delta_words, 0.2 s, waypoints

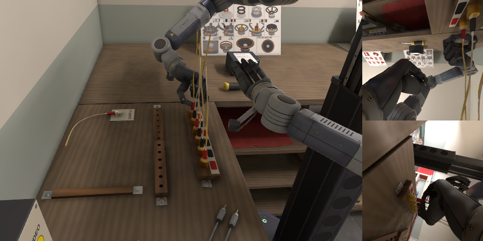R 52 433 726, -4 50 -86, 100 0 -4, 1, tips 16 35 107, 19 56 108, 7 45 63, -10 43 56, -22 42 51. L 163 297 727, -46 -46 76, -39 -66 -64, 0, tips 15 -41 123, 22 -51 126, 4 -50 125, -12 -51 122, -27 -53 109. Base. Camera 493, 2 56 83, 100 -3 0

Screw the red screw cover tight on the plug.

R right 7 away 3 ccw 49 open 7t500495500i499507500m500499504r500499503l500499503 L left 2 tipaway 0t501497500i499503499m500501500r500500500l500500500 B500500500
